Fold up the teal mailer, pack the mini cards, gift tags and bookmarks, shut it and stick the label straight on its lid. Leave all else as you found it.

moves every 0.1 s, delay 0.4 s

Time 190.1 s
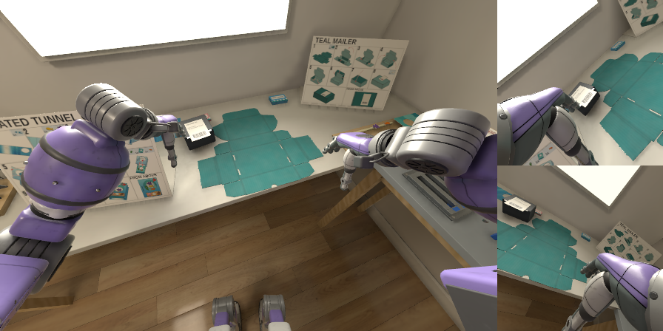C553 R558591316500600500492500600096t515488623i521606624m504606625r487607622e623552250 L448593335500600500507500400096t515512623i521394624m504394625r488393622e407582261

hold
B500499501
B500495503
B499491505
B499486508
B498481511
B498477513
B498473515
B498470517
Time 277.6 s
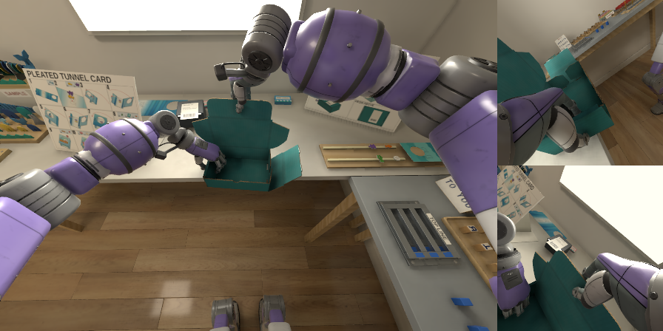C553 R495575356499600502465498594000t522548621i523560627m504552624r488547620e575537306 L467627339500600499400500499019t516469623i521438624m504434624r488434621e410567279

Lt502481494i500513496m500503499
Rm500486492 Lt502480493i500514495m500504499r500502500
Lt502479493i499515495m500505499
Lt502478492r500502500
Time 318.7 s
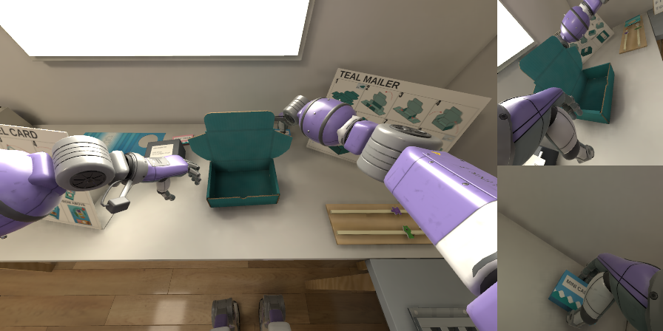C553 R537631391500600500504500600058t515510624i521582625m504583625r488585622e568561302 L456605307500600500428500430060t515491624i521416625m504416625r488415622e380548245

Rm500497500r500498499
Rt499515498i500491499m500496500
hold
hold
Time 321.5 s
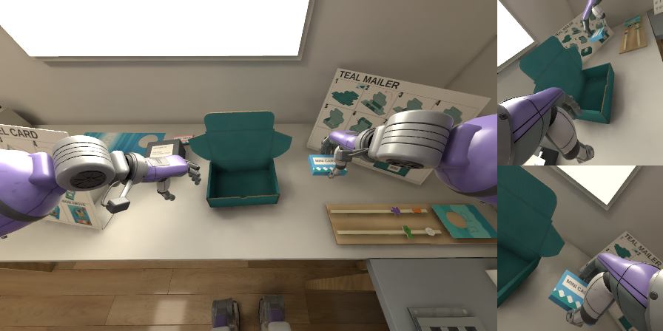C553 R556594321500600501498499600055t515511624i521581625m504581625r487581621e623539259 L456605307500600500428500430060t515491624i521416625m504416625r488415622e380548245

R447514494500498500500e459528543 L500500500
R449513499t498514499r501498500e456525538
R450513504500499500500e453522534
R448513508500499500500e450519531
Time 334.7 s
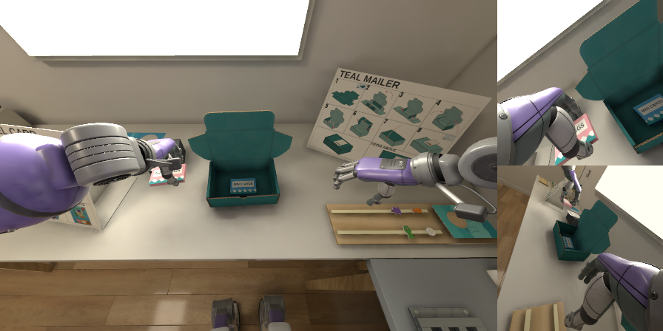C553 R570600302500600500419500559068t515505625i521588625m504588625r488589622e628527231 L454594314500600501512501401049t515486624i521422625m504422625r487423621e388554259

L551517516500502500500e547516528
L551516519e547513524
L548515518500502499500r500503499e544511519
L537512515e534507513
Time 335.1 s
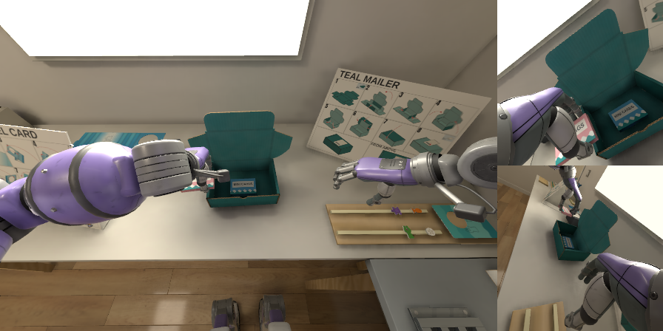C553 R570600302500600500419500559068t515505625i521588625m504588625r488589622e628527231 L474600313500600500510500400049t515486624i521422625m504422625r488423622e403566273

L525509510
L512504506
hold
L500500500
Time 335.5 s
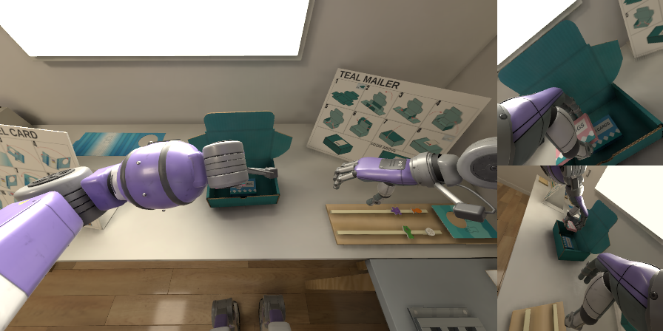C553 R570600302500600500419500559068t515505625i521588625m504588625r488589622e628527231 L495607320500600499508499400049t515486624i521422625m504422625r488423622e423572284

hold
L500501500
L500506500
L500513501
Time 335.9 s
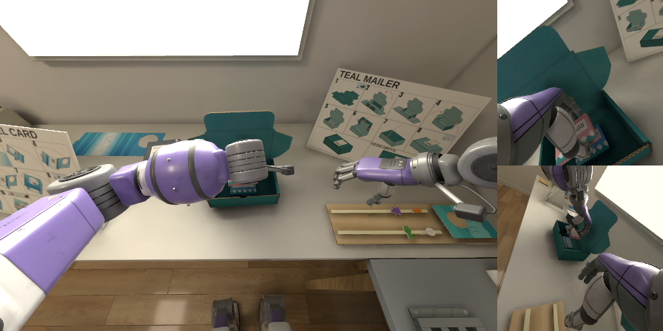C553 R570600302500600500419500559068t515505625i521588625m504588625r488589622e628527231 L502610323500600500507500400049t515486624i521422625m504422625r488423622e430573286

L499522502
L499527503
L500526502
L500519500e500504497
L500513500501500500500
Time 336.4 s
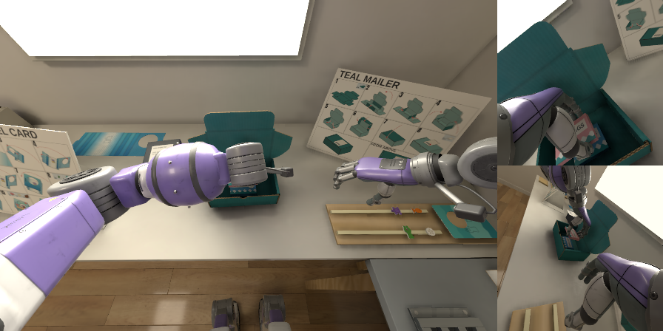C553 R570600302500600500419500559068t515505625i521588625m504588625r488589622e628527231 L502612323500600499507499400049t515486624i521422625m504422625r488423622e429574285

L500508500
L500504500
hold
hold
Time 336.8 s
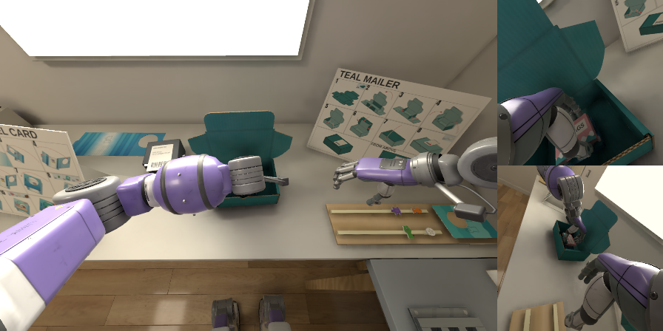C553 R570600302500600500419500559068t515505625i521588625m504588625r488589622e628527231 L502622323500600499507499400049t515486624i521422625m504422625r488423622e429577283

L500501500
L500502500
L500504500
L500504500
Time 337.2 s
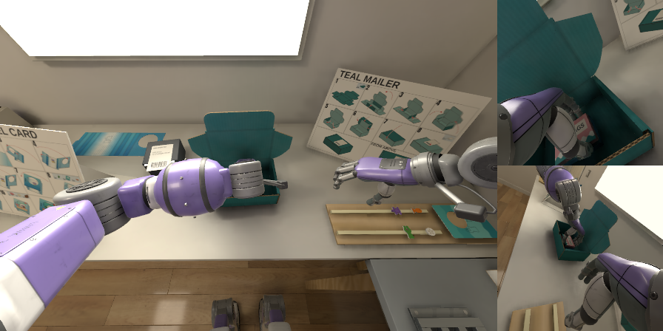C553 R570600302500600500419500559068t515505625i521588625m504588625r488589622e628527231 L502625323500600500507500400049t515486624i521422625m504422625r488423621e429578282

L500505500
L500500500m500504500r500502500
hold
hold
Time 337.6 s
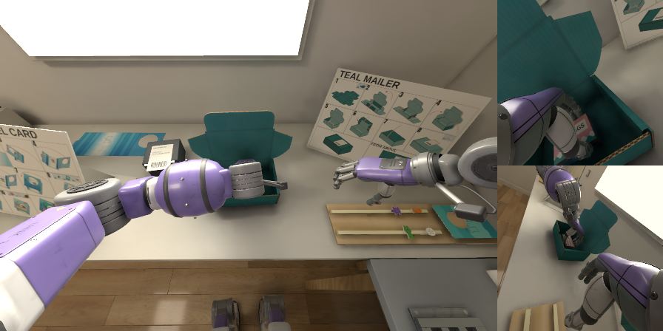C553 R570600302500600500419500559068t515505625i521588625m504588625r488589622e628527231 L502626324500600500507500400049t515487624i521423625m504422624r488423621e429578282

hold
hold
hold
Lt500490499i500506499m500503499r500501500
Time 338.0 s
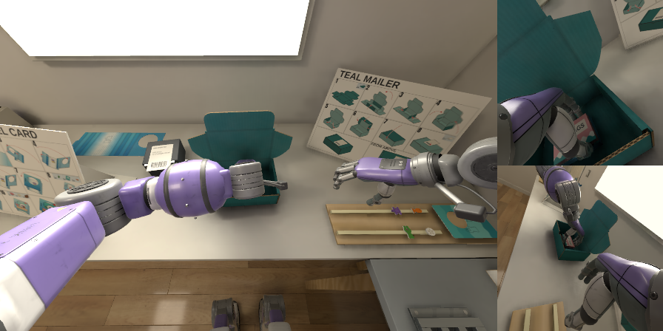C553 R570600302500600500419500559068t515505625i521588625m504588625r488589622e628527231 L502625324500600500507500400050t515487624i521423625m504422625r488422622e429578282

Lt500498500i500501500m500501500
L500500500t500501500i500499500m500499500r500499500
Lt500501500i500498500m500498500r500498500
Lt500501500i500498500m500497500r500497500
Lt500502500i500497500m500497500r500497500
Lt500505500i500494500m500495500r500494500
Lt500503500i500495500
Lr500496500
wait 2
L500499500
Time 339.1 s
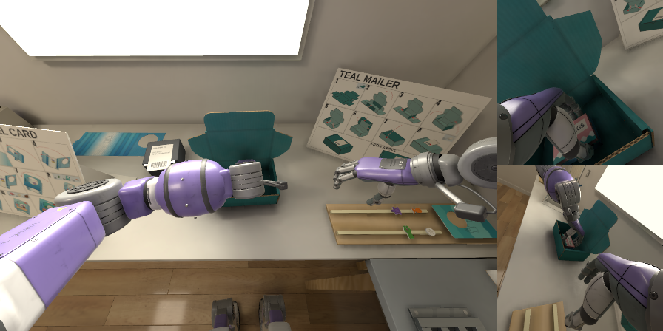C553 R570600302500600500419500559068t515505625i521588625m504588625r488589622e628527231 L502625324500600500507500400058t515491624i521418625m504418625r488418622e429578282

hold
hold
hold
L500493500
L500484500
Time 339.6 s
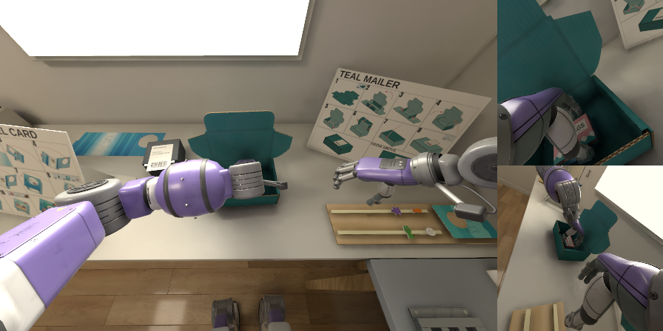C553 R570600302500600500419500559068t515505625i521588625m504588625r488589622e628527231 L502625324500600500507500400062t515492624i521415625m504415625r488414622e429578282

L498472499500501501500
L495466497499502501500
L484468494499505500500e480484503
L471477489500509500500e463483494
L459485484500513500500e448482482
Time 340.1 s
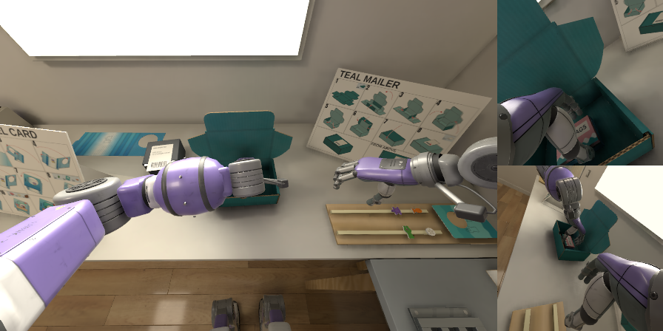C553 R570600302500600500419500559068t515505625i521588625m504588625r488589622e628527231 L502622324501600500507500400062t515492624i521415625m504415625r488414622e429577282

L452491481500516500500e440481470
L448493480500517500500e437476460
L449494480499517500500e441471454
L448494480499517500500e445465447
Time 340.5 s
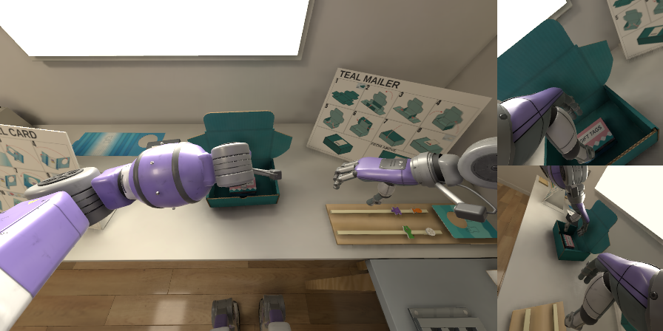C553 R570600302500600500419500559068t515505625i521588625m504588625r488589622e628527231 L495609321500600500499500400062t515492624i521415625m504415625r488414622e421571283

L448494479499516500500e452460443
L447494479499516500500
L448494480499517500500
L448494480500517500500
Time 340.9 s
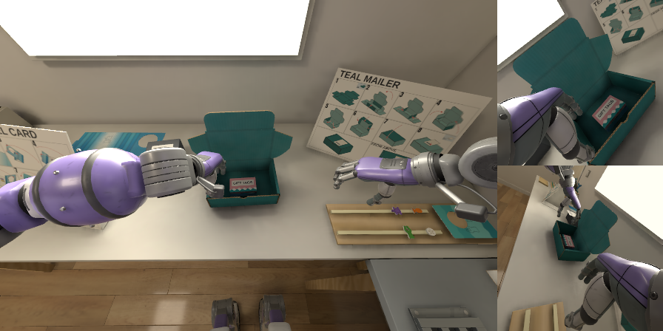C553 R570600302500600500419500559068t515505625i521588625m504588625r488589622e628527231 L475606312500600500476500403062t515492624i521415625m504415625r488414622e396561267

L448494481500516500500
L448494481500516500500
L451494482500516500500
L463495486500512500500
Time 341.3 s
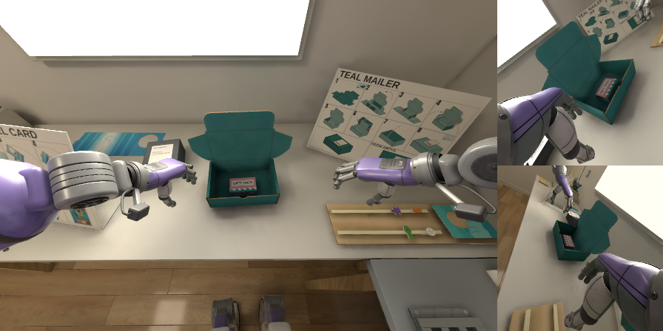C553 R570600302500600500419500559068t515505625i521588625m504588625r488589622e628527231 L453604303500600499452499412062t515492624i521415625m504415625r488414622e379544242

L475497490500509500500
L488499495
L496500498
hold
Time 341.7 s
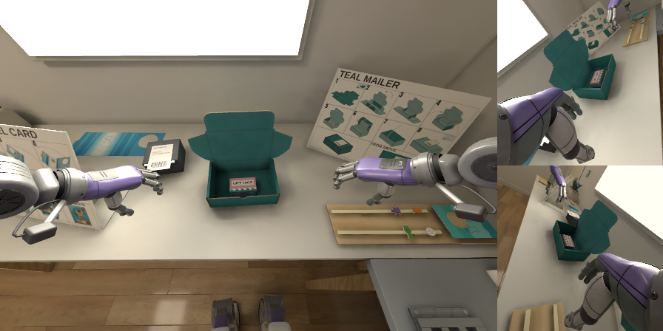C553 R570600302500600500419500559068t515505625i521588625m504588625r488589622e628527231 L432601295500600500434500425062t515492624i521415625m504415625r488414622e376529220

hold
B499501500
B498505499
B496511498
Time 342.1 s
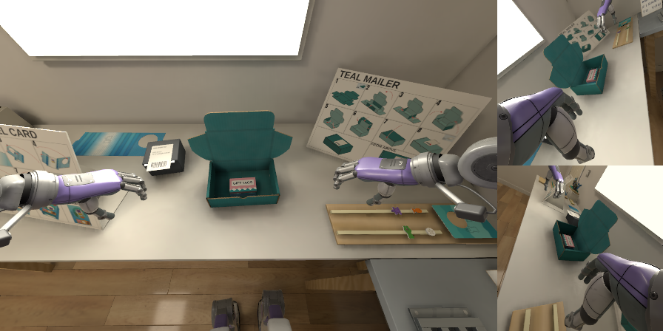C553 R570600302500600500419500559068t515505625i521588625m504588625r488589622e628527231 L425600292500600500428500431062t515492624i521415625m504415625r488414622e376525215

B493517498
B491522497
B489526497
B487530496
B486533496
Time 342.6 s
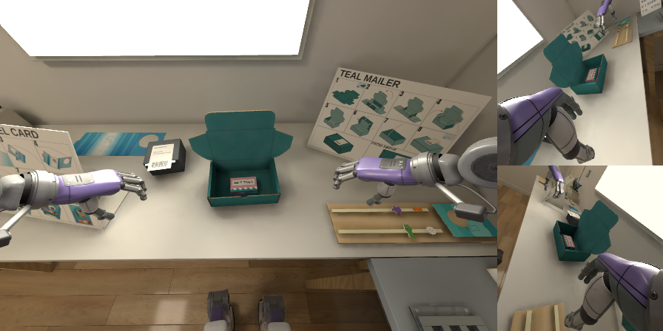C553 R569600302500600500419500559068t515505625i521588625m504588625r488589622e627527231 L425600292499600500428499431062t515492624i521415625m504415625r488414622e375525215

B486535495
B485537495
B484538495
B485536495
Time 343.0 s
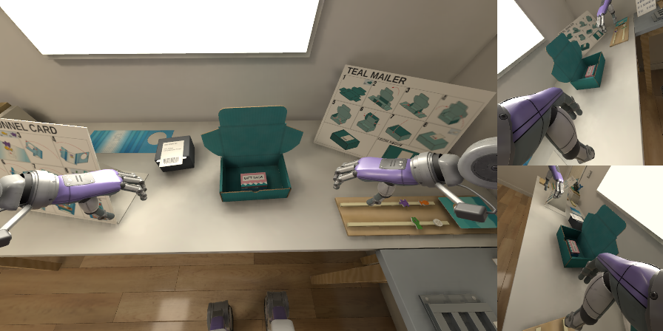C553 R569600302500600500419500559068t515505625i521588625m504588625r488589622e627527231 L425600292499600500428499431062t515492624i521415625m504415625r488414622e376525215

B485535495
B486534495
B488530496
B489526497
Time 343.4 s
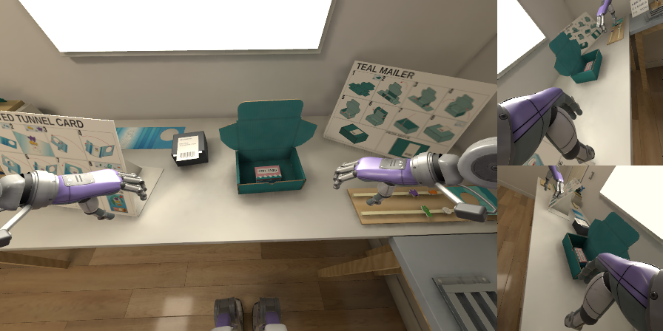C553 R570600302500600500419500559068t515505625i521588625m504588625r488589622e628527231 L425600292500600500428500431062t515492624i521415625m504415625r488414622e376525215

B491521497
B493516498
B496511498
B498505499
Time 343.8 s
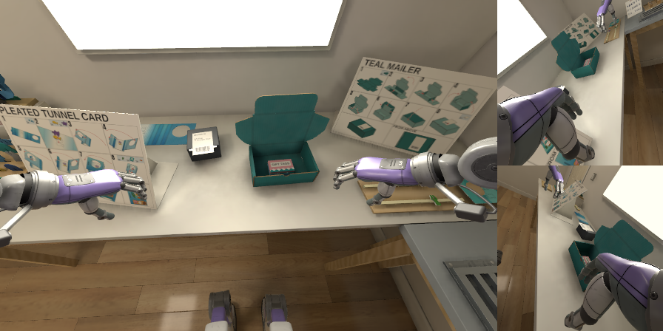C553 R570600302500600500419500559068t515505625i521588625m504588625r488589622e628527231 L425600293500600500428500431062t515492624i521415625m504415625r488414622e377525216

B499502500
B500502500
B500505499
B500509498
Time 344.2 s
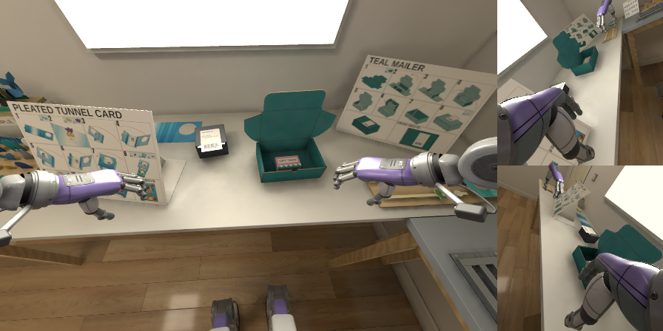C553 R570600302500600500419500559068t515505625i521588625m504588625r488589622e628527231 L425600293500600500428500431062t515492624i521415625m504415625r488414622e376525216

B500512498
B500514497
B500515497
B500518496
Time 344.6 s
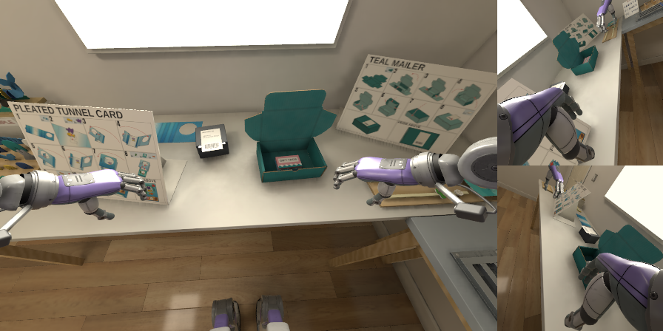C553 R569600302500600500419500559068t515505625i521588625m504588625r488589622e628527231 L425600292499600500428500431062t515492624i521415625m504415625r488414622e376525215

B500520496
B500523495
B500525495
B500527494
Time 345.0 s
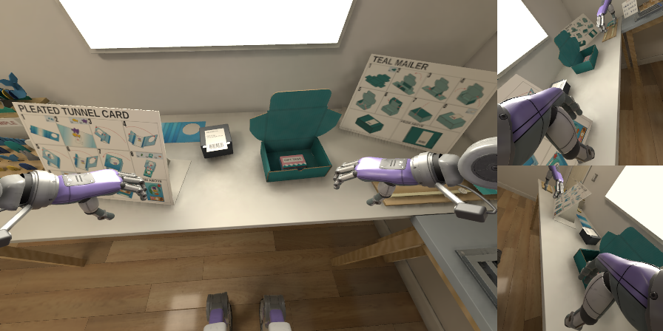C553 R570600302500600500419500559068t515505625i521588625m504588625r488589622e628527231 L425600292500600500428500431062t515492624i521415625m504415625r488414622e376525215

B500530494
B500531493
B500533493
B500534493
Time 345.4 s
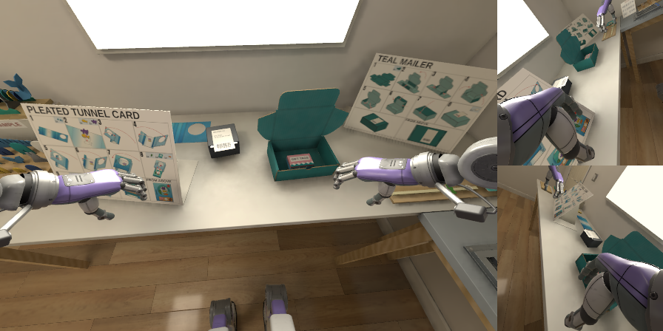C553 R570600302500600500419500559068t515505625i521588625m504588625r488589622e628527231 L425600292500600500428500431062t515492624i521415625m504415625r488414622e376525215

B500536493
B500536493
B500537492
B500539492
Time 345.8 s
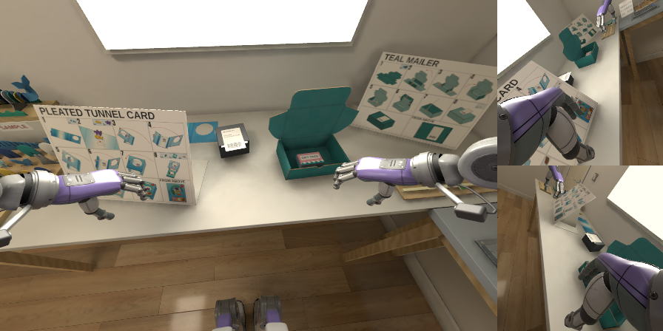C553 R570600302500600500419500559068t515505625i521588625m504588625r488589622e628527231 L425600292500600500428500431062t515492624i521415625m504415625r488414622e376525215

B500540491
B500540491
B500541491
B499541492
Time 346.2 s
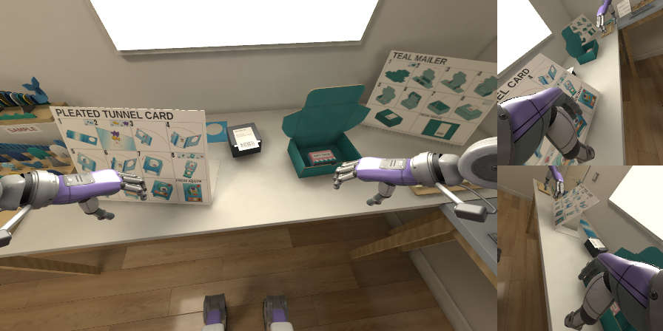C553 R570600302500600500419500559068t515505625i521588625m504588625r488589622e628527231 L425600292500600500428500431062t515492624i521415625m504415625r488414622e376525215

B499541492
B500542491
B501541491
B500540492
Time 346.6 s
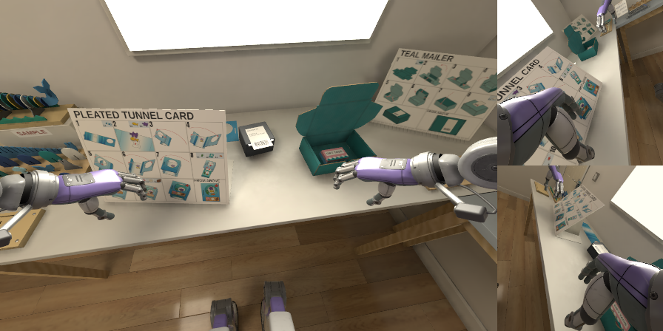C553 R570600302500600500419500559068t515505625i521588625m504588625r488589622e628527231 L425600292500600500428500431062t515492624i521415625m504415625r488414622e376525215

B500540492
B500540492
B500539492
B500537492
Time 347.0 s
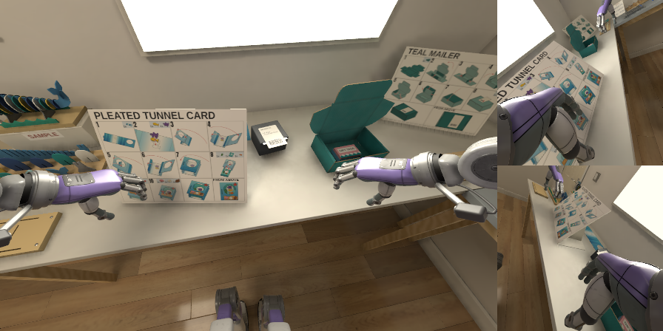C553 R570600302500600500419500559068t515505625i521588625m504588625r488589622e628527231 L425600292500600500428500431062t515492624i521415625m504415625r488414622e376525215

B500536492
B500536492
B500534493
B500533493
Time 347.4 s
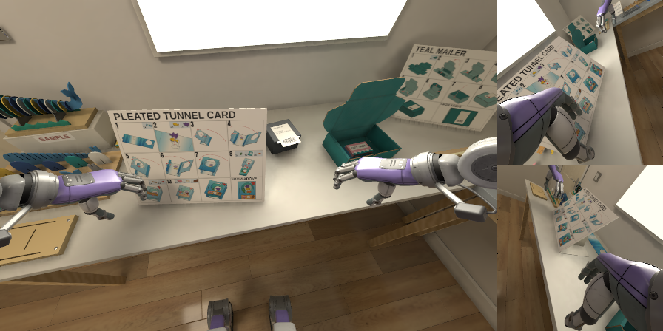C553 R570600302500600500419500559068t515505625i521588625m504588625r488589622e628527231 L425600292500600500428500431062t515492624i521415625m504415625r488414622e376525215

B500530494
B500528494
B500526495
B500524495
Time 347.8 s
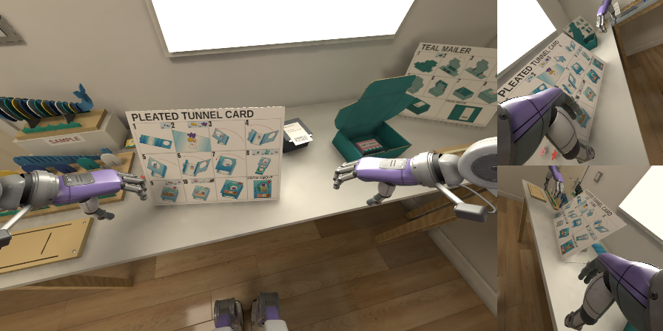C553 R570600302500600500419500559068t515505625i521588625m504588625r488589622e628527231 L425600292500600500428500431062t515492624i521415625m504415625r488414622e376525215

B500522495
B500521496
B500518497
B500515497
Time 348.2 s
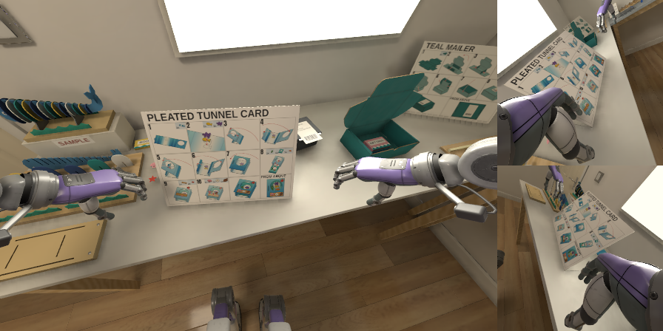C553 R570600302500600500419500559068t515505625i521588625m504588625r488589622e627527231 L425600292500600500428500431062t515492624i521415625m504415625r488414622e375525215

B499512497
B499510498
B500508498
B500505499
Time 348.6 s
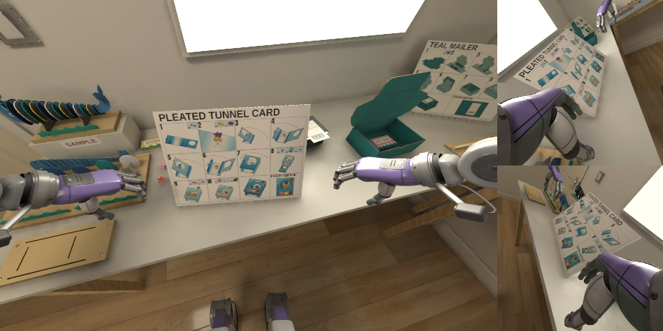C553 R570600302500600500419500559068t515505625i521588625m504588625r488589622e628527231 L425600292500600500428500431062t515492624i521415625m504415625r488414622e376525215

hold
hold
hold
hold
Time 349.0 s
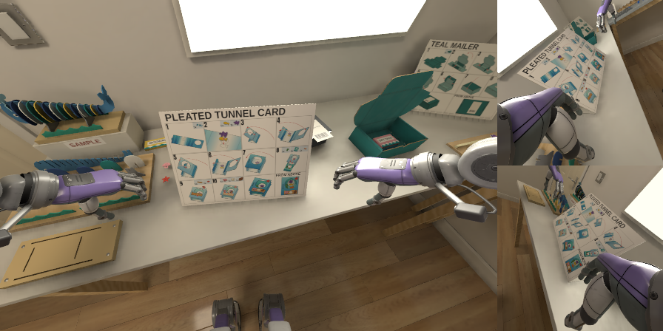C553 R570600302500600500419500559068t515505625i521588625m504588625r488589622e628527231 L425600293500600500428500431062t515492624i521415625m504415625r488414622e376525216

hold
L498500505500497500500t500502500i500497500m500496501r500497500
L496499512500493500500
L493499521500488500500t500502500
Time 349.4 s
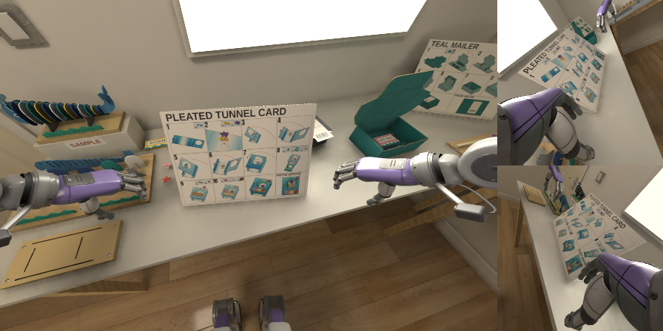C553 R570600302500600500419500559068t515505625i521588625m504588625r488589622e628527231 L425600292500600500428500431062t515492624i521415625m504415625r488414622e376525215

L490500528500484500500
L489499531500481500500
L489499532500480500500
L489499533501480500500
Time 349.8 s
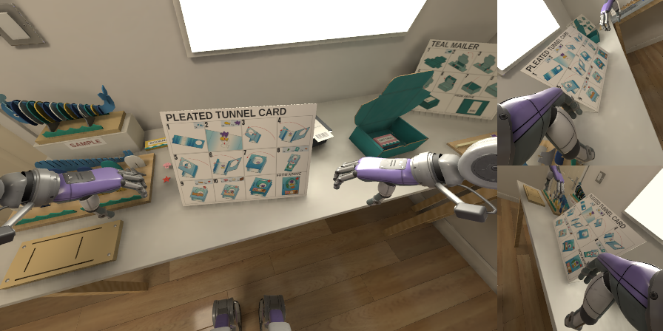C553 R570600302500600500419500559068t515505625i521588625m504588625r488589622e628527231 L424600295500600500431500428066t515494624i521413625m504412626r488412622e376526216

L489499533501481500500
L489499532500481500500
L489499532500481500500
L490500534501481500500
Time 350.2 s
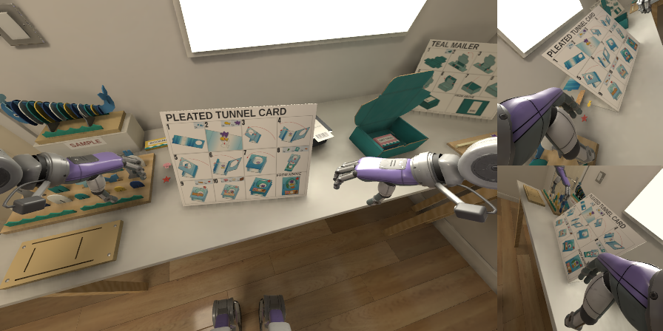C553 R570600302500600500419500559068t515505625i521588625m504588625r488589622e628527231 L420600307500600499452499412068t515494624i521412625m504412626r488411622e375530223

L491500539501482501500
L494502545500485501500
L496504551500486500500e514518544
L497505554500487500500e518516546
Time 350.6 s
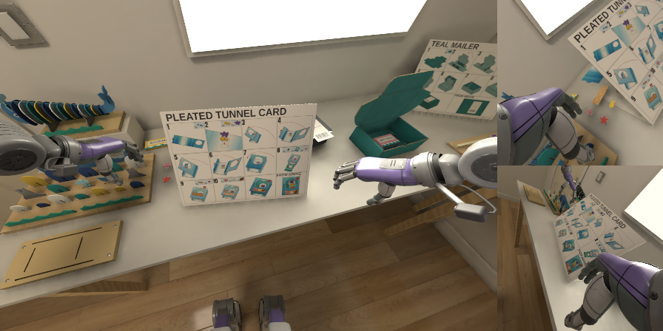C553 R570600302500600500419500559068t515505625i521588625m504588625r488589622e628527231 L415599321500600499478499402068t515494624i521412625m504411626r488411622e376536232

L497505556501488501500e523515548
L498506555501488501500e526514546
L498508554501488501500e530511545
L498516551500489501500
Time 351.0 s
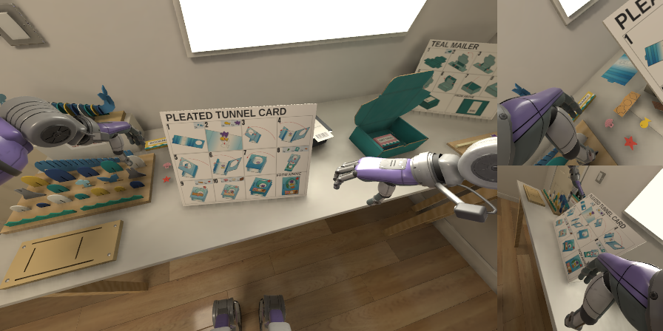C553 R570600302500600500419500559068t515505625i521588625m504588625r488589622e628527231 L412600339501600499502499400068t515494624i521412625m504411626r488411622e380544247

L498523546501491501500
L499533533501493500500
L499535521501495500500
L499530510
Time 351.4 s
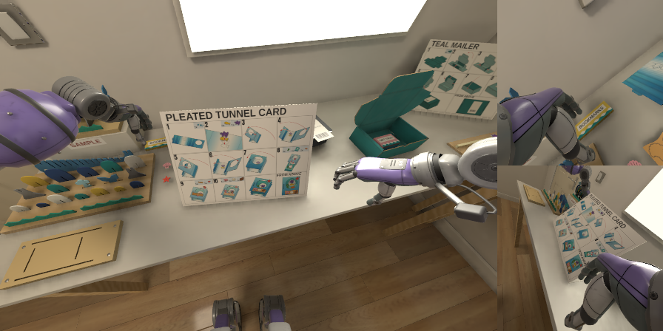C553 R570600302500600500419500559068t515505625i521588625m504588625r488589622e628527231 L410603362500600499520499402068t515494624i521412625m504411626r488411622e391549267

L500522504
L500511501
L500504500
hold
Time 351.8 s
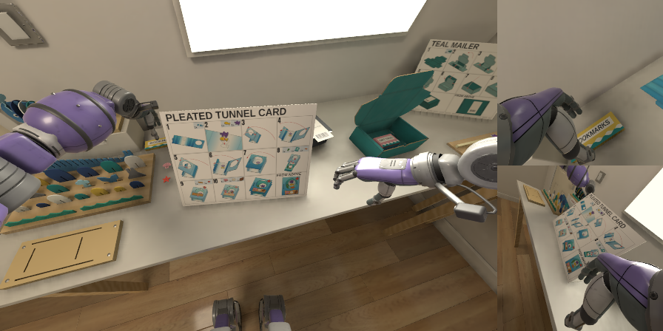C553 R570600302500600500419500559068t515505625i521588625m504588625r488589622e628527231 L410614377501600499531499405068t515494624i521412625m504411626r488411622e404555280

hold
L501508501
L501516501
L502520501
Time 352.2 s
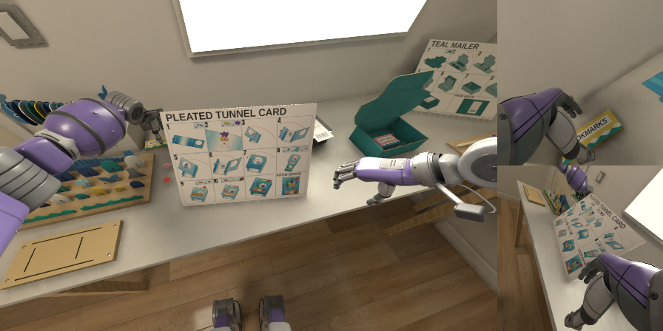C553 R570600302500600500419500559068t515505625i521588625m504588625r488589622e628527231 L410620378501600500531500405068t515494624i521412625m504411626r488411622e407558282

L501518501
L500515501
L499512500
L500507500
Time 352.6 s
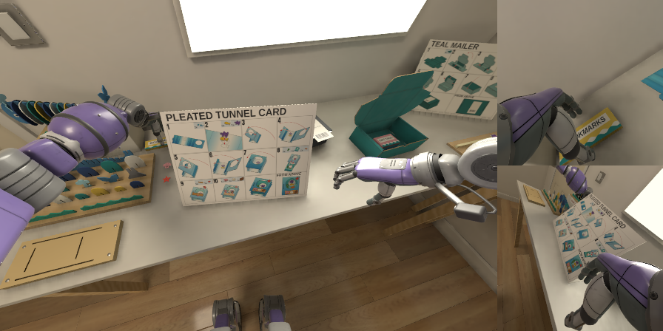C553 R570600302500600500419500559068t515505625i521588625m504588625r488589622e628527231 L410624378501600500531500405068t515494624i521412625m504411626r488411622e409559282

hold
hold
Lt500497500i500503500m500503500r500503500
Lt500495500i500505500m500505500r500505500
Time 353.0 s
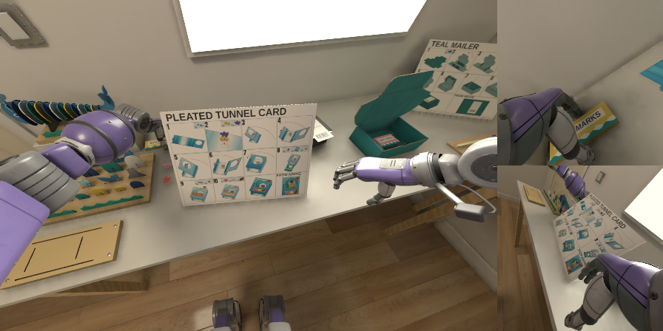C553 R570600302500600500419500559068t515505625i521588625m504588625r488589622e628527231 L410630379501600500531500405068t515494624i521412625m504411626r488411622e412562283

Lt500495500i500505500r500505500
Lt500495500i500505500m500505500r500505500
Lt500496500i500505500m500505500r500505500
Lt500496500i500505500m500505500r500505500
Lt500496500i500505500m500505500r500505500
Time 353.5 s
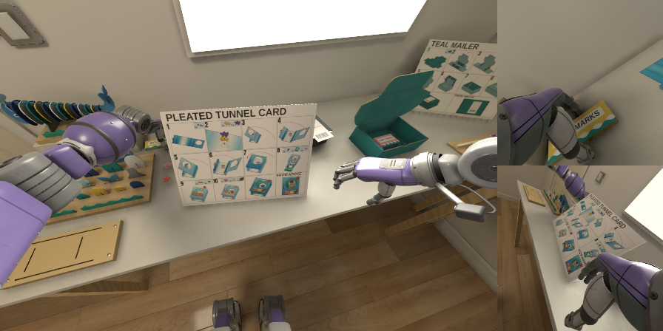C553 R570600302500600500419500559068t515505625i521588625m504588625r488589622e628527231 L410631379500600500531500405061t515491624i521416625m504415626r488415622e412562283

Lt500496500i500505500m500506500r500505500
Lt500496500i500505500m500506500r500505500
Lt500501500i500499500m500506500r500505500
Lt500495500i500502500m500501500r500501500
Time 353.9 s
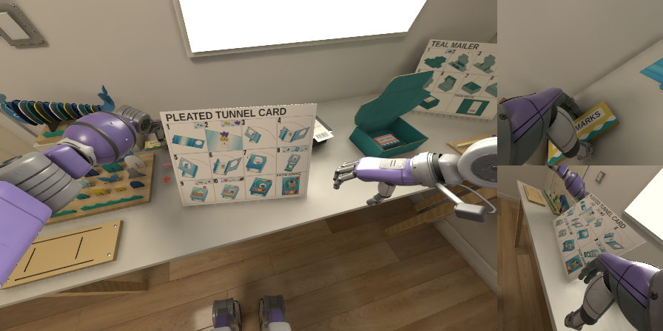C553 R570600302500600500419500559068t515505625i521588625m504588625r488589622e628527231 L410631379500600500531500405051t515486624i521421625m504420626r488421622e412562283

Lt500489499i500504499m500501499r500501500
Lt500483498i500508499m500501499r500501500
Lt500485498i500507499m500503499
Lt500485498i500508499m500505499
